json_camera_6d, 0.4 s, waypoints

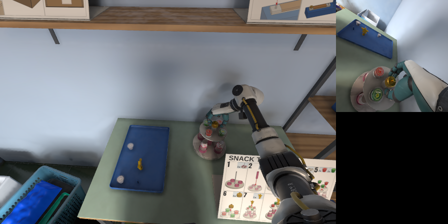R 244 60 814, 1 72 69, -92 -26 29, 38, tips 15 20 124, 24 73 125, 6 74 125, -10 40 66, -22 39 60. Base. Head -20 43. Camera 802, 0 -72 -69
{"arm": {"position": [0.244, 0.060, 0.814], "rotation": [-0.393, 0.639, -0.661, -0.920, -0.264, 0.291], "gripper": 0.038, "thumb": [0.015, 0.020, 0.124], "index": [0.024, 0.073, 0.125], "middle": [0.006, 0.074, 0.125], "ring": [-0.010, 0.040, 0.066], "little": [-0.022, 0.039, 0.060]}, "base": [0.000, 0.000, 0.000], "head": [-0.352, 0.752]}

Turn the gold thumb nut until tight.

{"arm": {"position": [0.242, 0.059, 0.814], "rotation": [0.083, 0.685, -0.724, -0.997, 0.057, -0.060], "gripper": 0.039, "thumb": [0.016, 0.019, 0.124], "index": [0.024, 0.074, 0.125], "middle": [0.006, 0.073, 0.125], "ring": [-0.010, 0.040, 0.065], "little": [-0.021, 0.039, 0.060]}, "base": [0.000, 0.000, 0.000], "head": [-0.352, 0.752]}
